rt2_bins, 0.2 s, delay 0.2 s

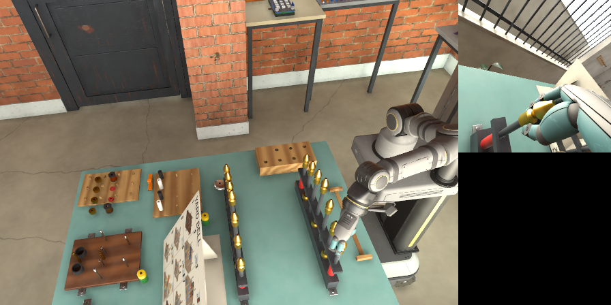R 436 436 195, 4 6 -100, 76 65 7, 6, tips 12 32 104, 21 56 106, 5 45 103. Base. Camera 735 861 1070, -3 -68 -73, -99 10 -5

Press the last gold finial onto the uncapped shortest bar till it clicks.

0 128 128 129 128 128 128 254 128 126 129 128 129 128 128 128 128 128 128 128
